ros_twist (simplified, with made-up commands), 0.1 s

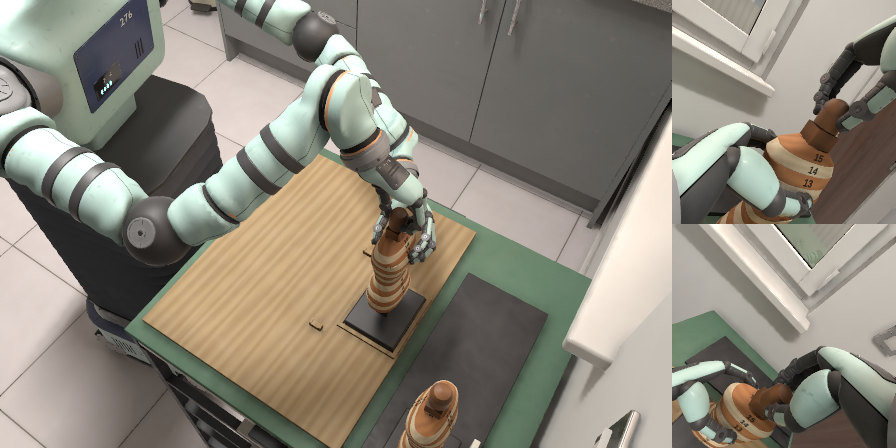R 648 -110 304, 0 0 -100, 98 -22 0, 17, tips 12 24 104, 20 53 105, 4 53 105. L 648 -107 223, -10 -97 -21, -99 10 0, 47, tips 13 -9 104, 21 -68 105, 6 -70 105. Base. Camera 765 -590 983, -23 52 -82, 92 40 -1

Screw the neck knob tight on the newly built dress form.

right_twist: {linear: {x: 0.000, y: 0.000, z: 0.000}, angular: {x: 0.00, y: 0.00, z: -0.42}}
right_gripper: {position: 0.002}
right_thumb: {thumb_x: -0.001, thumb_y: -0.016, thumb_z: 0.006}
right_index: {index_x: 0.000, index_y: 0.000, index_z: 0.000}
right_middle: {middle_x: 0.000, middle_y: 0.000, middle_z: 0.000}
left_twist: {linear: {x: 0.000, y: 0.000, z: 0.000}, angular: {x: 0.00, y: 0.00, z: 0.00}}
left_gripper: {position: 0.032}
left_thumb: {thumb_x: 0.000, thumb_y: 0.000, thumb_z: 0.000}
left_index: {index_x: 0.000, index_y: 0.000, index_z: 0.000}
left_middle: {middle_x: 0.000, middle_y: 0.000, middle_z: 0.000}
cmd_vel: {linear: {x: 0.000, y: 0.000}, angular: {z: 0.00}}
